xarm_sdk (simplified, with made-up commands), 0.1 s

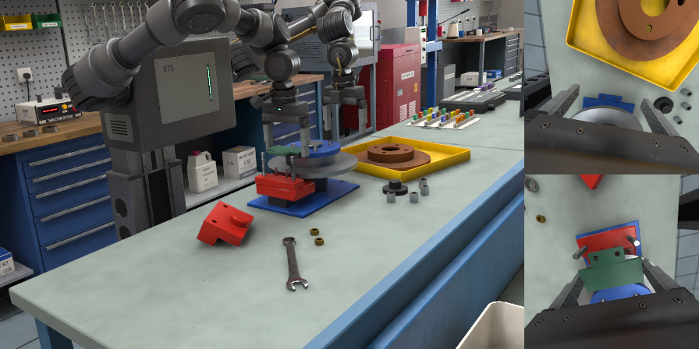R 429 38 144, -1 0 -100, -100 -1 1, 100. L 421 323 142, 0 0 -100, 100 -7 0, 110. Base. Camera 1210 -950 459, -63 72 -29, 76 64 -7
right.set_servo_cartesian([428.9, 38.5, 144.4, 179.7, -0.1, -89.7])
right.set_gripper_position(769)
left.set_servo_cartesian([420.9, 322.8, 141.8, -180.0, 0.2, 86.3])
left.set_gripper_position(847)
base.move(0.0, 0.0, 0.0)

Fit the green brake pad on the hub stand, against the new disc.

right.set_servo_cartesian([429.1, 37.8, 133.9, 179.8, -0.1, -89.7])
right.set_gripper_position(700)
left.set_servo_cartesian([420.4, 322.8, 142.0, -180.0, 0.2, 86.3])
base.move(0.1, 0.0, 0.0)
